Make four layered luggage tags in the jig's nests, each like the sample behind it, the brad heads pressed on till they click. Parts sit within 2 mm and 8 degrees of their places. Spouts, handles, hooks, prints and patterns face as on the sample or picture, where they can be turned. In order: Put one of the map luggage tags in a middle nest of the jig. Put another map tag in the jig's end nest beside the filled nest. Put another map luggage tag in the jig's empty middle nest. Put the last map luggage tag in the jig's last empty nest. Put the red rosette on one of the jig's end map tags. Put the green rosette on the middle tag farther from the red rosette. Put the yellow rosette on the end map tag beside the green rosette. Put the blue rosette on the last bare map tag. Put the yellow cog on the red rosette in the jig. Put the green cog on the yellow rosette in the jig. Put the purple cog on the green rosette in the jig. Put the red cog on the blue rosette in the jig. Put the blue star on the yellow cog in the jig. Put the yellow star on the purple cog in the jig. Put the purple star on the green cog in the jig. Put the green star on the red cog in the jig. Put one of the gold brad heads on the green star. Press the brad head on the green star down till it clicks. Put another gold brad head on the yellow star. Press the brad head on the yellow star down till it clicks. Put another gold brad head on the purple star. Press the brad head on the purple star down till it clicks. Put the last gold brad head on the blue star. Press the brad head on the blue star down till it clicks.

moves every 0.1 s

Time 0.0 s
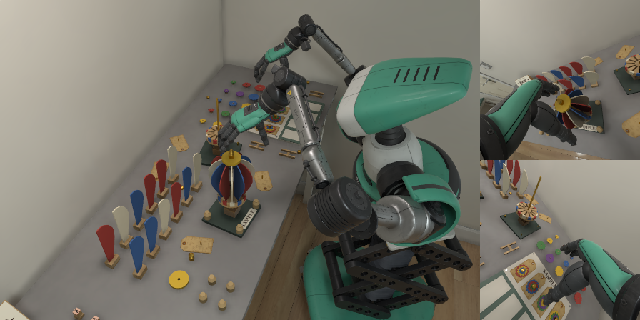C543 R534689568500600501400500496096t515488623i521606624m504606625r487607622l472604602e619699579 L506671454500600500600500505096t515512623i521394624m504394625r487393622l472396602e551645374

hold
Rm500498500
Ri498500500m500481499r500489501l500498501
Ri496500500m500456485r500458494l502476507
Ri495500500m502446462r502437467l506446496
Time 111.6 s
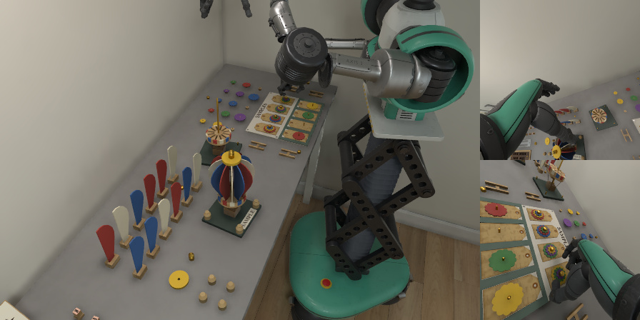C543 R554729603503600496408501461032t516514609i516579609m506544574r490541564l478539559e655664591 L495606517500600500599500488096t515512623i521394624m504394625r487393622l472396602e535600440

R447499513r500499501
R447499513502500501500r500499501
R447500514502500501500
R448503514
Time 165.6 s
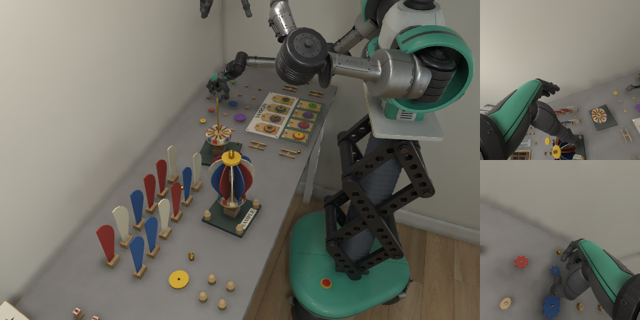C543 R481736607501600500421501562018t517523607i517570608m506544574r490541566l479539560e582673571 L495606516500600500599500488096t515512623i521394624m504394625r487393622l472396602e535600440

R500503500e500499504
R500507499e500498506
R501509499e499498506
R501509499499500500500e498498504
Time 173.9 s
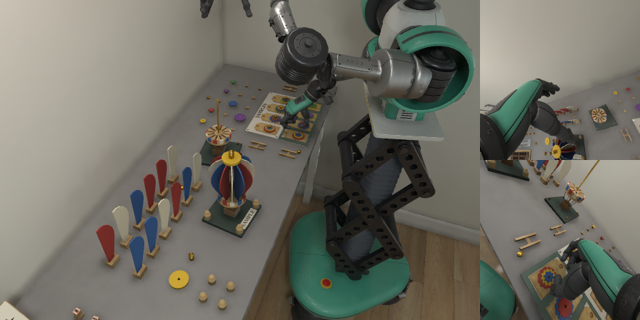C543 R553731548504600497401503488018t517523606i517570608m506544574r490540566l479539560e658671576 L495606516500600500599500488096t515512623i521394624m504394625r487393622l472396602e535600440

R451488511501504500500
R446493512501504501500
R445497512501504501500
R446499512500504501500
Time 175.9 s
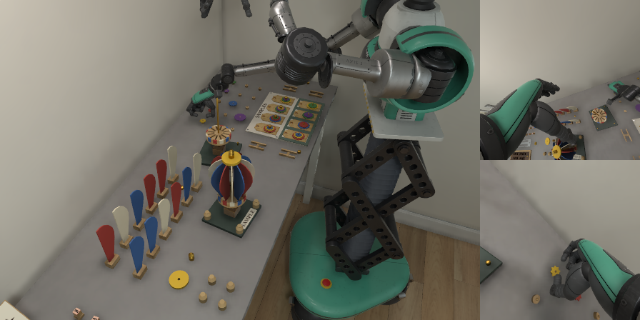C543 R466735570502600499401502513018t517523606i517570608m506544574r490540566l479539560e571666568 L495606516500600500599500488096t515512623i521394624m504394625r487393622l472396602e535600440

hold
hold
hold
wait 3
R500503500
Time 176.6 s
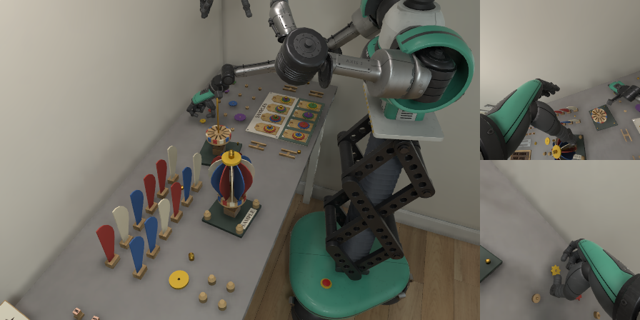C543 R466736570502600500401502514018t517523606i517570608m506544574r490540566l479539560e571666569 L495606516500600500599500488096t515512623i521394624m504394625r487393622l472396602e535600440

R500507500
R500509499500501501500
R501510500
R501509500
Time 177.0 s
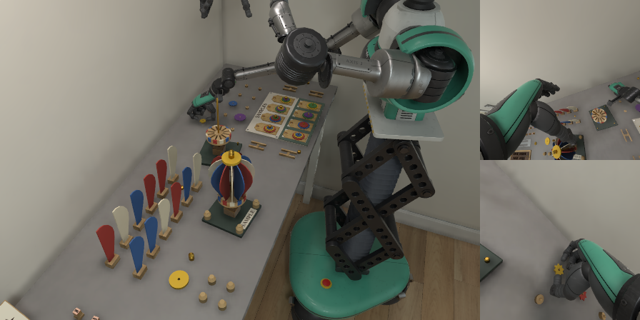C543 R466739570501600500401501514018t517523606i517570608m506544574r490540566l479539560e571665567 L495606516500600500599500488096t515512623i521394624m504394625r487393622l472396602e535600440

R500506500t500503500i500497500
R500503499t500505500i500495500
R500502500i500495500
R500501500i501495500
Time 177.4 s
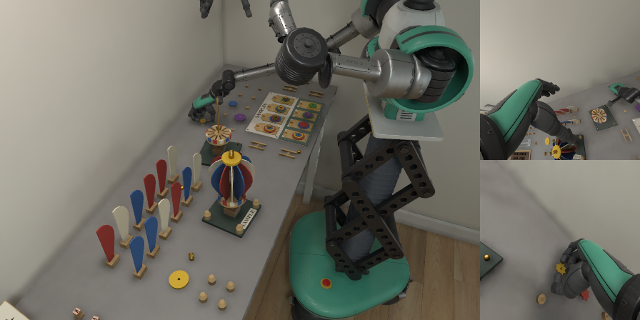C543 R466741570501600500401501514011t517528606i517565608m506544574r490540566l479539560e570665567 L495606516500600500599500488096t515512623i521394624m504394625r487393622l472396602e535600440

Rt501502500i501495500
Rt501502500i501495500
Rt500500499i500499499
Rt500502498i500497498m500500498r500500498l500500498
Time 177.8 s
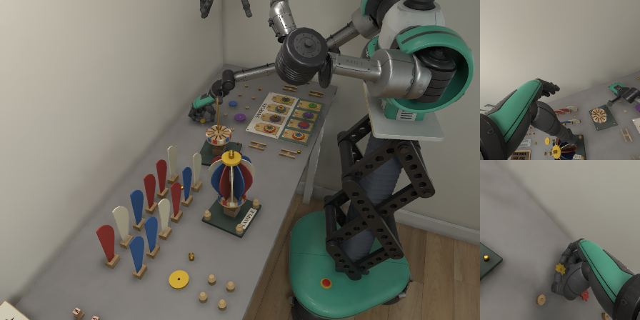C543 R466741570501600500401501514010t517528606i518563608m506544574r490540566l479539559e570665567 L495606516500600500599500488096t515512623i521394624m504394625r487393622l472396602e535600440

Rt500505497i500495496m500500497r500500497
Ri501495497m500500497r500500497l501500497
R500499500t500506498i501492497m500500497r500500497
R500498500m500500497r500500497l501501497
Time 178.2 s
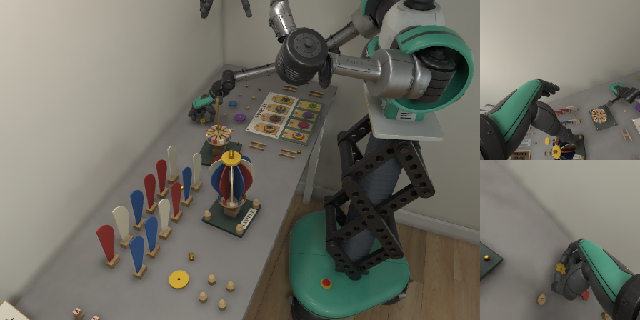C543 R466741570501600500401501514010t517529607i518564608m507544570r490540562l479539556e570665567 L495606516500600500599500488096t515512623i521394624m504394625r487393622l472396602e535600440

R500496500m500500497r500500497
R501493500
R502487500m500500497r500501497l500500498
R506480501
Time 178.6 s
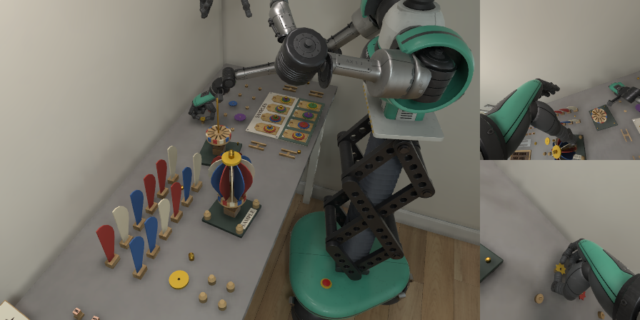C543 R466738570501600500401501514010t517529607i518563608m507544567r490540559l479540554e571666568 L495606516500600500599500488096t515512623i521394624m504394625r487393622l472396602e535600440

R517474502m500500497r500501497l500500498
R534472504499500499500
R548476505
R555481506m500501499r499501499l500501499
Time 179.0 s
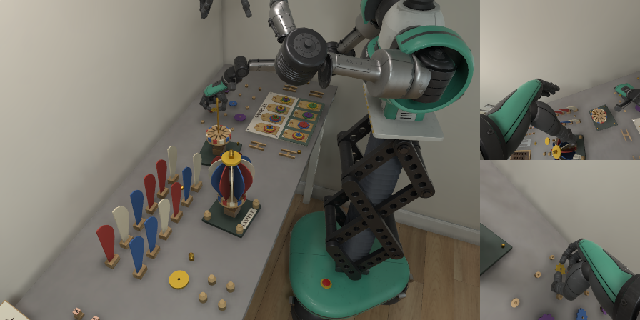C543 R481727571501600500401501515010t517529607i518563608m507544564r490541557l479540552e586674575 L495606516500600500599500488096t515512623i521394624m504394625r487393622l472396602e535600440

R557488506499499500500
R558492506
R559496506498499499500
R559498506
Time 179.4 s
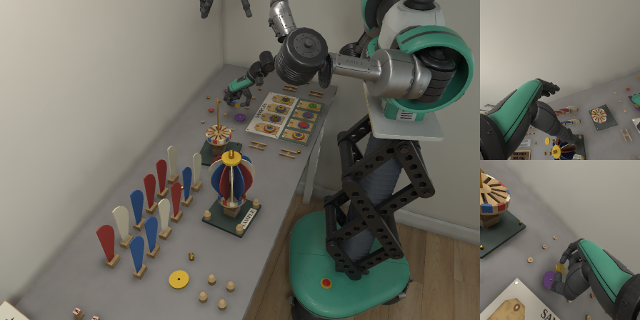C543 R504723573500600498401500514010t517529607i518563608m507545563r490542556l478541551e609678584 L495606516500600500599500488096t515512623i521394624m504394625r487393622l472396602e535600440

R559499507
R559500507499500499500
R559500507e556484516
R559501507499500499500
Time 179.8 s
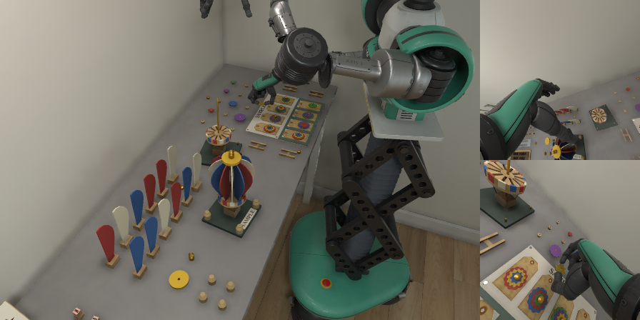C543 R524723575500600498401500514010t517529607i518563608m507545563r490542556l478541551e632675590 L495606516500600500599500488096t515512623i521394624m504394625r487393622l472396602e535600440

R559501507
R559502507499500500500
R559502507
R558504506499501499500
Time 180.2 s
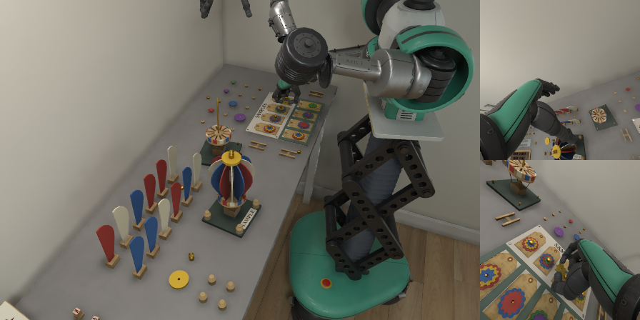C543 R551724577500600497401500513010t517529607i518563608m507545563r490542556l478541551e655663592 L495606516500600500599500488096t515512623i521394624m504394625r487393622l472396602e535600440

R557508506
R555514507
R545519506500500500500
R529522503
